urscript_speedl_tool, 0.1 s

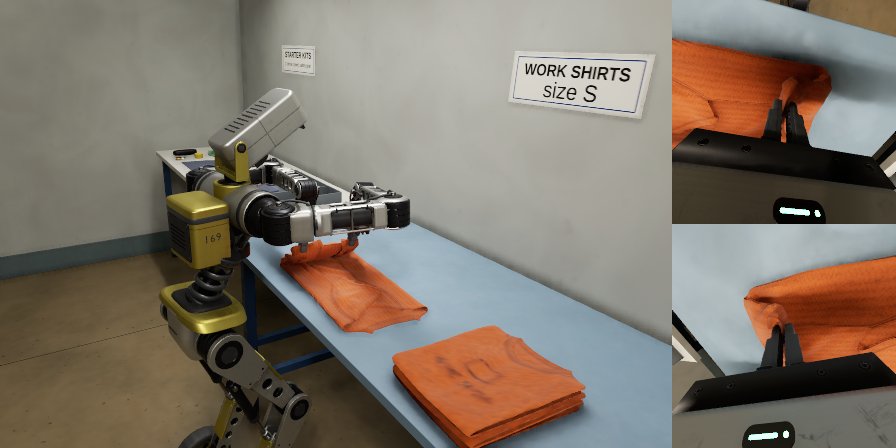R 65 630 1562, -16 94 30, 44 34 -83, 5. L -97 626 1489, -6 99 12, -46 -14 88, 8. Base. Camera 724, 1 34 94, 100 -2 0

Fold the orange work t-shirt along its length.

speedl(in_tool([-0.012, -0.081, 0.027, 0.03, -0.06, -0.14]), a=5) # right
rq_move(245) # right
speedl(in_tool([0.014, 0.051, 0.010, -0.03, 0.01, -0.19]), a=5) # left
rq_move(237) # left
set_base([0.000, -0.001, -0.19])
